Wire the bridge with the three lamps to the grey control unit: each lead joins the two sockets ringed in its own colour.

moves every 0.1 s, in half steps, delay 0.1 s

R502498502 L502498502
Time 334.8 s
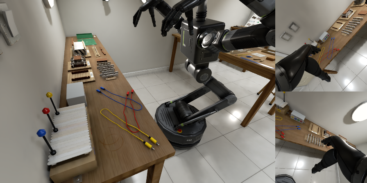C535 R511534471500600500401500490096t515488623i521606624m504606625r487607622l472604602e530502552 L540529394500600500599500511096t515512623i521394624m504394625r487393622l472396602e627519370

Lm500502500
Li498500500m500519499r500511501l500502501
Li496500500m500544485r500542494l502524507
Li495500500m501555462r502563467l506554496
Lm502541456r503551448l507561468
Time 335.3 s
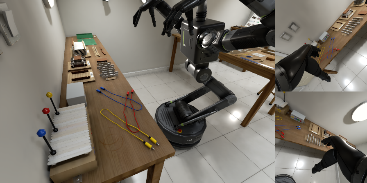C535 R511534471500600500401500489096t515488623i521606624m504606625r487607622l472604602e530502552 L541529394500600500599500511081t515512623i517394624m504439609r488437614l474423609e627520370

Li498500500m502518469l505539455
Lm501504487l501511465
Lm501501494l500499483
Lm500500495r500500495
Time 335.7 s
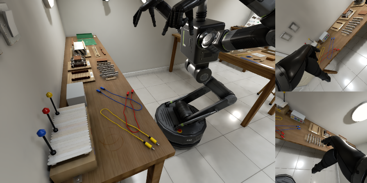C535 R511534471500600500401500489096t515488623i521606624m504606625r487607622l472604602e530502552 L541529394500600500599500511072t515512623i516395624m506456579r490460571l478461564e627520370

Ll501500497 B504499500
B515498499
B530495498
B543493497
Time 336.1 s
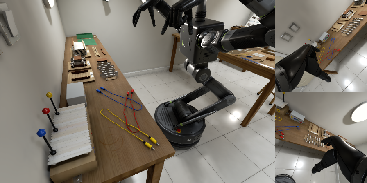C535 R507533472499600500401499490096t515488623i521606624m504606625r487607622l472604602e524502553 L536528394499600500599501510072t515512623i516395624m506456574r490460567l479461560e620519370

B552491496
B555491495
B552491496
B546493497
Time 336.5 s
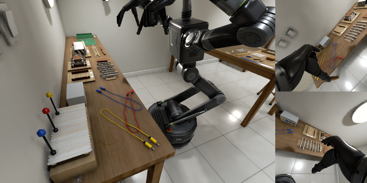C535 R480534475501600500400501491096t515488623i521606624m504606625r487607622l472604602e501502555 L509529397500600500600500509072t515512623i516395624m506456574r490460567l479461560e596519371

B535495498
B521497498
hold
hold
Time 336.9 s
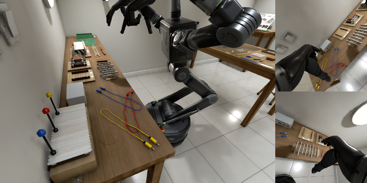C535 R470534476501600500400501491096t515488623i521606624m504606625r487607622l472604602e492502556 L498529398500600500600500509072t515512623i516395624m506456574r490460567l479461560e585520372

hold
hold
hold
hold
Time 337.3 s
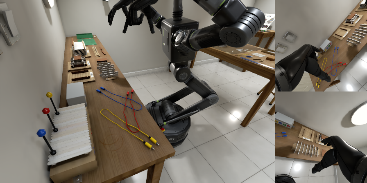C535 R472533476500600500400500491096t515488623i521606624m504606625r487607622l472604602e492502556 L500529398500600500600500509072t515512623i516395624m506456574r490460567l479461560e585520372

hold
hold
L504496503
hold
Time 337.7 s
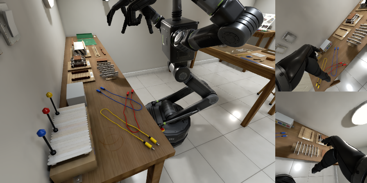C535 R471534476500600500400500492096t515488623i521606624m504606625r487607622l472604602e492502556 L499529398500600500600500509072t515512623i516395624m506456574r490460567l479461560e585519372

L500500502t500498500i500501500
L479520505502494500500t500493502i500507502
L452546509504486501500t500488501i500511501
L429570511506480499500t500486500i500515498
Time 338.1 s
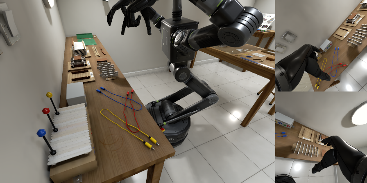C535 R471534476500600500400500491096t515488623i521606624m504606625r487607622l472604602e492502556 L497531398500600501599500511066t515508624i516399625m506456574r490460567l479461560e585520372

L417582511508476499500t500489497i500512495
L415590513508472499500t500491492i500511487
L415594513508470501500t500489484i500511485
L419592512510468502500t501490485i501510488
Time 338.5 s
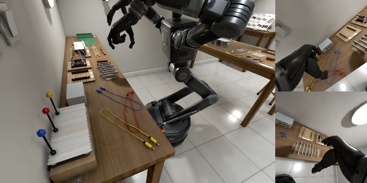C535 R471534476500600500400500491096t515488623i521606624m504606625r487607622l472604602e492502556 L480549401501600507596498528040t515492619i516418616m506456574r490460567l479461560e577513373

L422594510510468502500t501490490i501510495
L426596509510466502500t501489496i501510499
L428600509510464502500t501490499i501511500
L434602510512462502500t501490500i501505500
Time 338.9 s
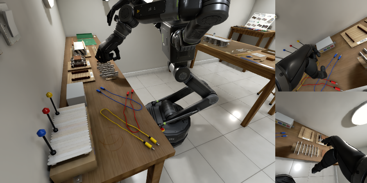C535 R471534476500600500400500491096t515488623i521606624m504606625r487607622l472604602e492502556 L462571403498599514585494552018t517477607i517432608m506456574r490460567l479461560e556504379

L440606509514458502500i501504500
L450608508514454502500t500495500
L461608506514454502500t499503499i501507498m500500499r500499499l500500499e408534518
L473596504510466502500i500501500m500500501l500500499e429552501
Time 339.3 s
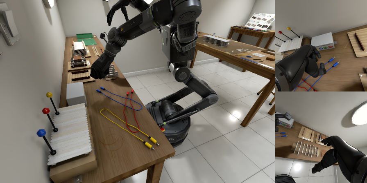C535 R471534476500600500400500491096t515488623i521606624m504606625r487607622l472604602e492502556 L452591405494597522568489572009t517470607i518436608m506456574r490460566l479461560e540504384

L486576502506480501500t500499500l500499500e454546495
L496544501t501493498i500505498m500500499r500500499l500500499e476528496
Lt501500500i500499500m500500499r500500501l500500501
L502498502t501499500m500501500
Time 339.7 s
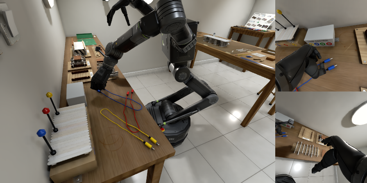C535 R471534476500600500400500491096t515488623i521606624m504606625r487607622l472604602e492502556 L449605405490596525559486580005t517469605i518440607m506456573r490460565l479461559e529513384

Lt500501501m500500501r500500501l500500501
hold
hold
hold
L502496502
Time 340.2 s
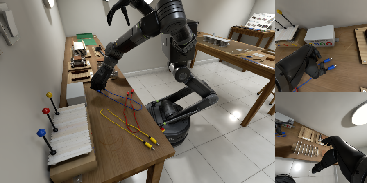C535 R471534476500600500400500491096t515488623i521606624m504606625r487607622l472604602e492502556 L449605405490596524559486580008t518470606i518437608m506457574r490460566l479461560e529513384

L504494503
hold
L502496502
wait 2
L495518507500504500500
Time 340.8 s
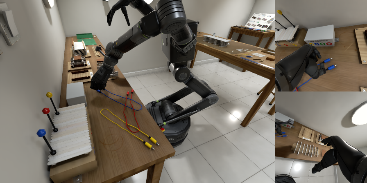C535 R471534476500600500400500491096t515488623i521606624m504606625r487607622l472604602e492502556 L449605405490596524559486580008t518470606i518437608m506457574r490460566l479461560e529513384

L488538512500506502500
L488544510
L495532505
L499522504
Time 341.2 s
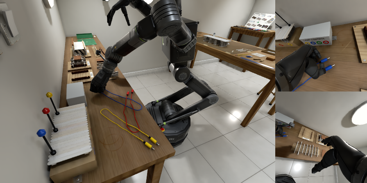C535 R471534476500600500400500491096t515488623i521606624m504606625r487607622l472604602e492502556 L447612406491596525561486578008t518470606i518437608m506457574r490460566l479461560e524516385

L502516502
L502508502
hold
Lt500498501i500503500
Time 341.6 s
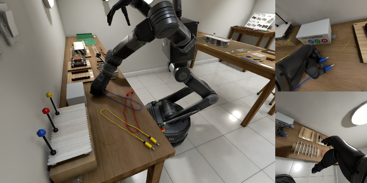C535 R472533476500600500400500491096t515488623i521606624m504606625r487607622l472604602e492502556 L446614407490596525561486578008t518469606i518437608m506457574r490460566l479461560e523518385

Lt500496501i500505500
Li500505500
Lt500497501i500505500
Li501505500
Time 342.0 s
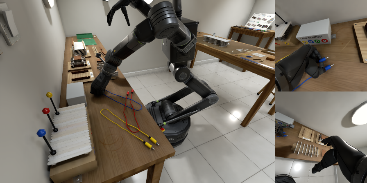C535 R471534476500600500400500491096t515488623i521606624m504606625r487607622l472604602e492502556 L446614406490596525561486578001t518465606i518441608m506457574r490460566l479461560e523518385

Lt500502499i500501499r500500499
Lt501498498i501503498m500500498r500500498l500500498
Lt501495497i501505497m500500497r500500497l501500497
Lt501494497m500500497r500500497
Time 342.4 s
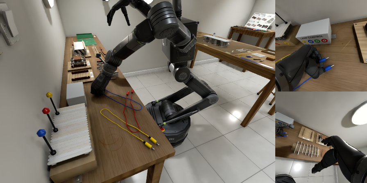C535 R471534476500600500400500491096t515488623i521606624m504606625r487607622l472604602e492502556 L446615406490596525561486578001t518465605i519443607m506456573r490460565l479461559e523518385

Lt501493497i501507497m500500497r500500497l501499497
Lm500500497r500500497
Lm500500497r500500497l500500498
Lm500500497r500500497l500500498
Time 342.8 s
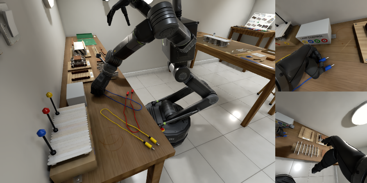C535 R471534476500600500400500491096t515488623i521606624m504606625r487607622l472604602e492502556 L446615406490596524561487578000t518465605i519443607m506456569r490460561l479460555e523518385

hold
L504502503m500500497r500499497l500499498
L506492499
L509476491m500500497l500499498
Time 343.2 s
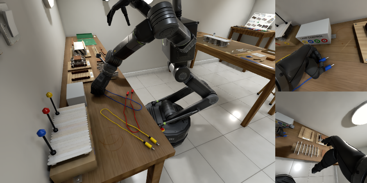C535 R471534476500600500400500491096t515488623i521606624m504606625r487607622l472604602e492502556 L446615406490596524561487578000t518465605i519443607m506456566r491459558l479460553e523518385

L519460471500488500500m500499498r499499498
L531452446500472500500
L547456418502460498500
L556462402502458498500
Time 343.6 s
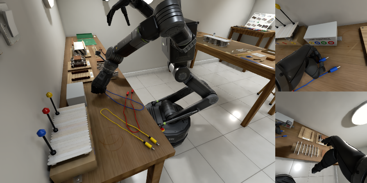C535 R471534476500600500400500491096t515488623i521606624m504606625r487607622l472604602e492502556 L451607398487596523551486585000t518465605i519443607m506455563r490458556l478459551e533515381

L560470388500460498500t500493497m500499499r500498499l500499499
L561476384500462500500
L561484382500464500500e572522469
L559488382500466500500e567524474
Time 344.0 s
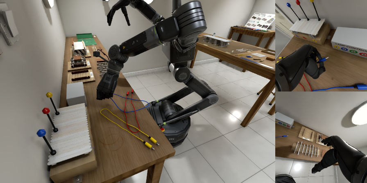C535 R471534476500600500400500491096t515488623i521606624m504606625r487607622l472604602e492502556 L461602378482596521528485595001t518465605i519443608m506455563r490457556l478458551e546517374

L557492381500466500500
L557496379500466498500
L555500381500464498500
L553502381500462500500
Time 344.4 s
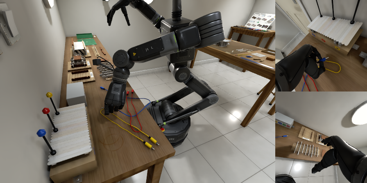C535 R471534476500600500400500491096t515488623i521606624m504606625r487607622l472604602e492502556 L473601349477596517501483599001t518465605i519443608m506454563r490457555l478458551e561525368

L549510382500460500500
L542516385498456498500e484514498
L526522409498460498500e461506502
L509524433498468500500e449504504
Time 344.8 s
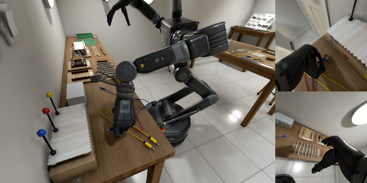C535 R471533476500600500400500491096t515488623i521606624m504606625r487607622l472604602e492502556 L482604325474596510473483595001t518465605i519443608m506454563r490457555l478458551e559529367

L497518465500482500500
L498506488
L502498500498498502500
hold
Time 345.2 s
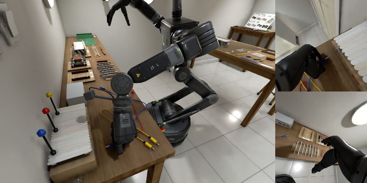C535 R471534476500600500400500491096t515488623i521606624m504606625r487607622l472604602e492502556 L482608318473596507462482591001t518465605i519443608m506454563r490457555l478458551e554529368

L502496502
L494498499
L475498492500502502500
L462498486497502504500
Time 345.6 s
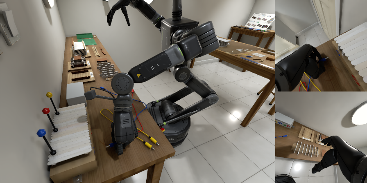C535 R471534476500600500400500491096t515488623i521606624m504606625r487607622l472604602e492502556 L481608317472596507462483591001t518465605i519443608m506454563r490457555l478458551e551529368

L465498488
L475496492
L485496496
L490496496
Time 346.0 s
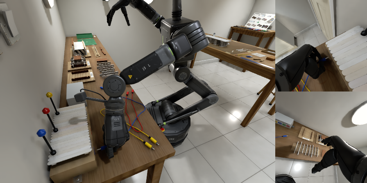C535 R471534476500600500400500492096t515488623i521606624m504606625r487607622l472604602e492502556 L474608315471596506463483591001t518465605i519443608m506454563r490457555l478458551e545529370

L494496499
L496496499
hold
hold
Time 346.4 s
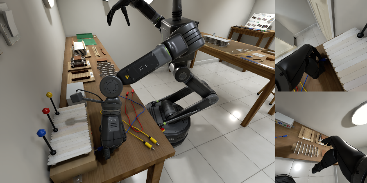C535 R471534476500600500400500491096t515488623i521606624m504606625r487607622l472604602e492502556 L472608314471596506463483591001t518465605i519443608m506454563r490457555l478458551e543530371

hold
hold
hold
L501494504
hold
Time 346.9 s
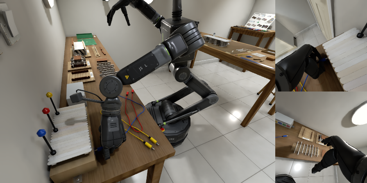C535 R471534476500600500400500491096t515488623i521606624m504606625r487607622l472604602e492502556 L472608314471596506463483591001t518464605i519443608m506454563r490457555l478458551e543530371

L504496503
hold
hold
hold
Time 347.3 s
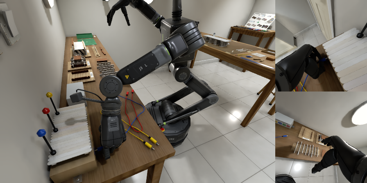C535 R471534476500600500400500491096t515488623i521606624m504606625r487607622l472604602e492502556 L472608314471596506463483591001t518464606i519443608m506454563r490457555l478458551e543530371

hold
L502496502
L500496502t502487493i503513492m500501501r500501501l501501501
L497496504t503480488i505519487
L495496505t503477485i505521484
L491494505i505522484
L489492502t503477484i505523483r500499500
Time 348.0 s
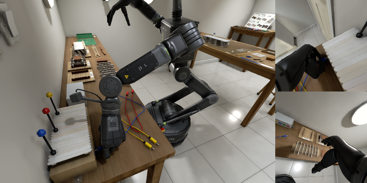C535 R471534476500600500400500491096t515488623i521606624m504606625r487607622l472604602e492502556 L472608314471596506463483591000t518464606i518443608m506455563r490458556l479459551e542530371

L488492502m500500499
L486494502500502502500r500499499l500499499
L482492499
L478492497
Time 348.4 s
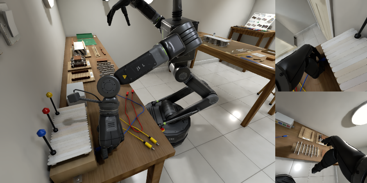C535 R471534476500600500400500491096t515488623i521606624m504606625r487607622l472604602e492502556 L471608314471596506462483591000t517463606i519443609m506455563r490457556l478458551e540530372

L476492496
L480492499
L482490501500502502500
L488492500
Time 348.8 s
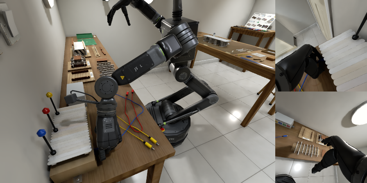C535 R472533476500600500400500491096t515488623i521606624m504606625r487607622l472604602e492502556 L469608313471596506462483591000t516463606i518443609m506455563r490457556l478458551e537531372

L496492499
L500494500
hold
hold
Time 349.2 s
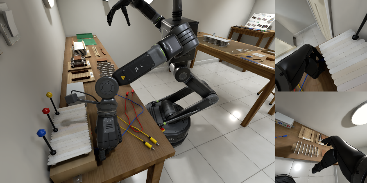C535 R471534476500600500400500492096t515488623i521606624m504606625r487607622l472604602e492502556 L469608313471595506463483591000t516463606i519443609m506455563r490457556l478458551e538531372

hold
Lt503483489i504519487
Lt501494497i501507497
Lt500501500i500499500
Lt500501500
Lt500502500i500498500
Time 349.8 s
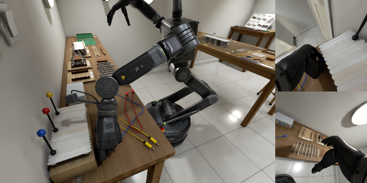C535 R471534476500600500400500491096t515488623i521606624m504606625r487607622l472604602e492502556 L469608313471595506463483591001t516464606i518442609m506455563r490457556l478458551e538531372

Lt500503500i500498500
Lt500506501i499494499m500500502r500501501l500501501
Lt501504500i499494499m500501506r500501502l501503503
Li499496499m500500507r500502506l500501504
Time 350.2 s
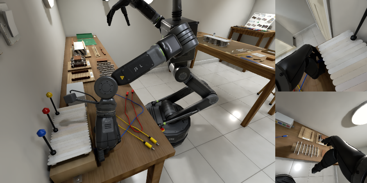C535 R471534476500600500400500492096t515488623i521606624m504606625r487607622l472604602e492502556 L468608313471595506463483591007t516468606i518438608m506456564r490457556l478458551e538531372

L504496503i500500499m500500506r500501504l501502504
L504494503i500501500m500500506r500501507l500501506
L508478501r500501505
L514460504i500501500m500500502
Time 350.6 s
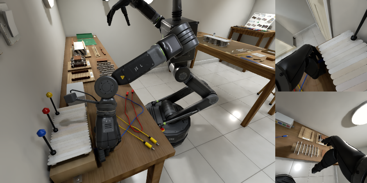C535 R471534476500600500400500492096t515488623i521606624m504606625r487607622l472604602e492502556 L469607313471595506463483591008t517469606i518436608m506456573r490459564l478461558e539530372

L520452529498506500500m500500501r500500502
L519456560498514500500
L510464593496526499500
L496472613494534499500
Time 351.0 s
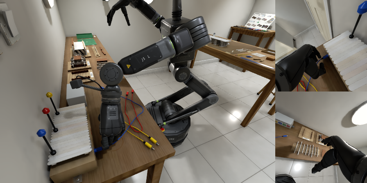C535 R471534476500600500400500491096t515488623i521606624m504606625r487607622l472604602e492502556 L472599323471596507472484595008t517469606i518436608m506456574r490459566l478461559e551525370

L484480625494536499500
L478488626494532499500e511474508
L474492624494530499500e492470513
L474494626496528499500e481470515
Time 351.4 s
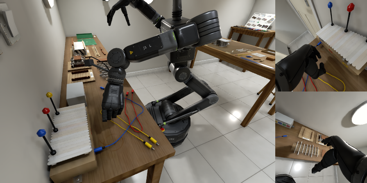C535 R471534476500600500400500492096t515488623i521606624m504606625r487607622l472604602e492502556 L468596349474596509495490599008t517469606i518436608m506456574r490459566l478461559e554520371

L472494625496528501500e473472518
L472498623496526501500
L470502623496528499500
L468504625496528499500
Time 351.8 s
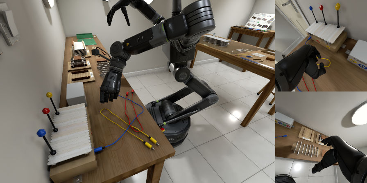C535 R471534476500600500400500491096t515488623i521606624m504606625r487607622l472604602e492502556 L463596371475596510511493599008t517469606i518436608m506456574r490459566l478461559e549515374

L466506624496530499500
L466510624496530499500
L469516619496534499500
L470522613494538501500e442512523
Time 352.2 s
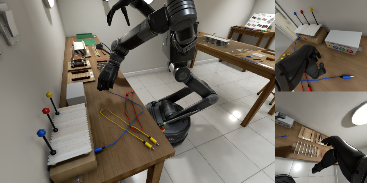C535 R471534476500600500400500491096t515488623i521606624m504606625r487607622l472604602e492502556 L456598396478597511532496595008t517469606i518436608m506456574r490459566l478461559e536510382

L476528587494536501500e455538503
L484530562496532501500e468542495
L493520531498522500500e484524498
Le496506499
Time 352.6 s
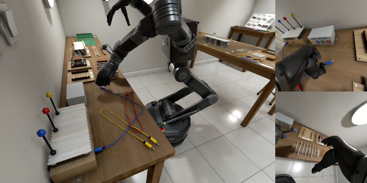C535 R471534476500600500400500491096t515488623i521606624m504606625r487607622l472604602e492502556 L452605413482598512555500584008t517469606i518436608m506456574r490459566l478461559e525515385

hold
hold
hold
L500498500
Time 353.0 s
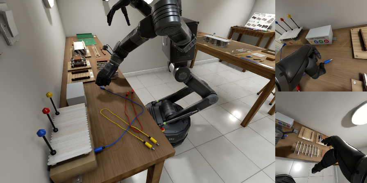C535 R471534476500600500400500491096t515488623i521606624m504606625r487607622l472604602e492502556 L452605413482597513556500583008t517469606i518436608m506456574r490459566l478461559e526515385

L500498500
L500498500
hold
hold
hold
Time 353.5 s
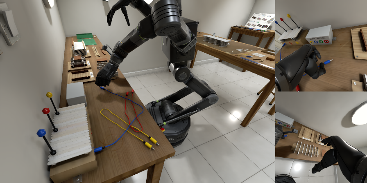C535 R471534476500600500400500491096t515488623i521606624m504606625r487607622l472604602e492502556 L452605413482597513556500583008t517469606i518436608m506456574r490459566l478461559e526515385

L497518506
L493538509498500502500
L493542509
L495532505
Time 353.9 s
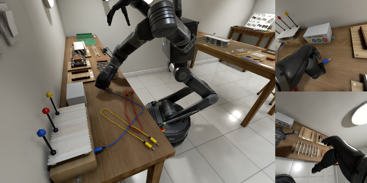C535 R471534476500600500400500491096t515488623i521606624m504606625r487607622l472604602e492502556 L450611414481598512556501583008t517469606i518436608m506456574r490459566l478461559e521518387

L500522502
L502516502
L504508503
hold
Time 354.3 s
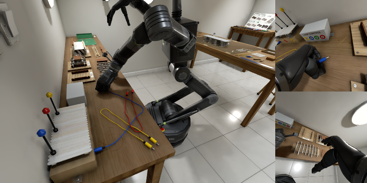C535 R471534476500600500400500491096t515488623i521606624m504606625r487607622l472604602e492502556 L450615414481597512556501583008t517469606i518436608m506456574r490459566l478461559e519520387

Lt501500501
Lt500498501i500503500
Lt500496501i500505500
hold
Li500505500
